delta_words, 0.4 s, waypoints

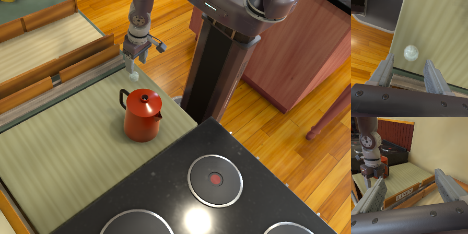R -163 648 1034, -3 7 -100, -94 -33 0, 94. L -13 854 809, 0 100 1, -61 0 -79, 58. Base. Camera 930, 12 81 57, 99 -15 0

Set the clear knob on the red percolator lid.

R right 0 tipaway 0 L left 3 down 55 near 2 ccw 1
